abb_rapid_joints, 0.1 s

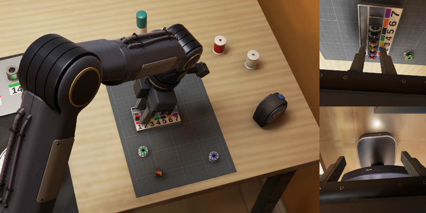R joints -45 26 -3 89 -14 79 47, 377 19 215, 0 0 -100, 0 -100 0, 110. L joints 22 33 -12 83 -23 71 -27, 389 481 28, -32 3 -95, -10 -99 0, 28. Torso joints 426. Camera 207 -69 1042, 19 47 -86, 94 -35 2
T_ROB_R: MoveAbsJ [-45.1,26.3,-2.7,88.9,-13.7,79.0,46.9], vmax, fine, tool0;
T_ROB_R: g_MoveTo 110.0;
T_ROB_L: MoveAbsJ [22.1,32.7,-12.4,83.1,-22.7,71.1,-26.8], vmax, fine, tool0;
T_ROB_L: g_MoveTo 27.9;
Set_torso [426.5];

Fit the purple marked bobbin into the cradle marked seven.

T_ROB_L: MoveAbsJ [22.1,32.8,-12.4,83.0,-22.7,71.2,-26.8], vmax, fine, tool0;
T_ROB_L: g_MoveTo 25.9;
